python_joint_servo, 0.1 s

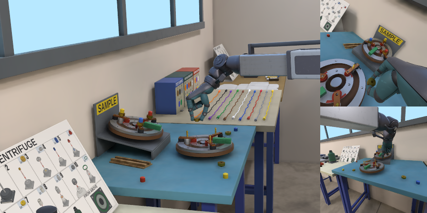R joints 32 86 183 35 -68 -49, 709 -274 961, -4 19 -98, 98 21 1, 3, tips 15 30 122, 15 64 122, 7 32 71, -8 29 64, -17 31 57. Torso joints 700. Base. Camera 369 1379 1369, 28 -94 -21, -96 -27 -4
arm.servo_j([0.559, 1.500, 0.183, 0.618, -1.182, -0.856])
arm.gripper.move(0.003)
arm.move_thumb(0.015, 0.030, 0.122)
arm.move_index(0.015, 0.064, 0.122)
arm.move_middle(0.007, 0.032, 0.071)
arm.move_ring(-0.008, 0.029, 0.064)
arm.move_little(-0.017, 0.031, 0.057)
torso.move(0.700)
base.move(0.000, 0.000, 0.000)

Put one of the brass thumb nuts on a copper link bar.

arm.servo_j([0.581, 1.498, 0.167, 0.664, -1.334, -1.052])
arm.gripper.move(0.000)
arm.move_thumb(0.016, 0.045, 0.117)
arm.move_index(0.017, 0.049, 0.118)
arm.move_middle(0.007, 0.032, 0.070)
arm.move_ring(-0.008, 0.029, 0.063)
arm.move_little(-0.016, 0.031, 0.057)
